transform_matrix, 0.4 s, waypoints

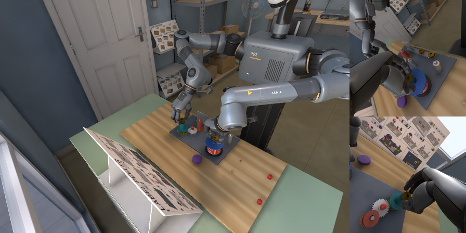R 571 -168 107, -1 -1 -100, 99 -15 -1, 27, tips 16 25 123, 26 69 124, 6 69 124, -13 42 57. L 572 25 110, 1 2 -100, 41 91 2, 30, tips 17 -24 123, 26 -71 125, 6 -70 125, -13 -41 61. Base. Camera 1032 287 662, -52 -57 -64, -70 71 -6
right matrix: 0.145 0.989 -0.014 0.571 0.989 -0.145 -0.012 -0.168 -0.014 -0.012 -1.000 0.107; gripper: 0.027; thumb: 0.016 0.025 0.123; index: 0.026 0.069 0.124; middle: 0.006 0.069 0.124; ring: -0.013 0.042 0.057
left matrix: -0.914 0.406 0.008 0.572 0.406 0.914 0.019 0.025 0.001 0.021 -1.000 0.110; gripper: 0.030; thumb: 0.017 -0.024 0.123; index: 0.026 -0.071 0.125; middle: 0.006 -0.070 0.125; ring: -0.013 -0.041 0.061
base: 0.000 0.000 0.000

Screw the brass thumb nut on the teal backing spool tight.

right matrix: -0.567 0.824 -0.004 0.570 0.824 0.567 -0.008 -0.170 -0.004 -0.008 -1.000 0.107; gripper: 0.029; thumb: 0.017 0.024 0.123; index: 0.026 0.070 0.124; middle: 0.006 0.070 0.124; ring: -0.013 0.040 0.063
left matrix: -0.965 -0.262 0.003 0.570 -0.262 0.965 0.008 0.024 -0.005 0.007 -1.000 0.110; gripper: 0.020; thumb: 0.016 -0.028 0.123; index: 0.025 -0.065 0.125; middle: 0.006 -0.064 0.125; ring: -0.013 -0.040 0.067
